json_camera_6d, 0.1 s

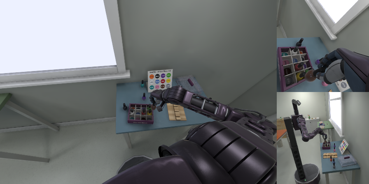R 93 61 614, 1 60 80, -55 -67 51, 9, tips 12 29 104, 20 50 105, 6 51 106, -8 36 47, -18 35 43. Base. Camera 718, 0 -60 -80
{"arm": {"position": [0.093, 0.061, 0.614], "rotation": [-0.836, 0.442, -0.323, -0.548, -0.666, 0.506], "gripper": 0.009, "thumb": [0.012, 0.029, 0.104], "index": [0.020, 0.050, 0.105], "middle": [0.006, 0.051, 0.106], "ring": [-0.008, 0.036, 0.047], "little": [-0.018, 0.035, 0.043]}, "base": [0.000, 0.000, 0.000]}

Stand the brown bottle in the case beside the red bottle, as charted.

{"arm": {"position": [0.052, 0.080, 0.606], "rotation": [-0.769, 0.507, -0.389, -0.639, -0.611, 0.467], "gripper": 0.000, "thumb": [0.012, 0.036, 0.102], "index": [0.019, 0.049, 0.105], "middle": [0.005, 0.046, 0.104], "ring": [-0.009, 0.035, 0.047], "little": [-0.018, 0.035, 0.043]}, "base": [0.000, 0.000, 0.000]}
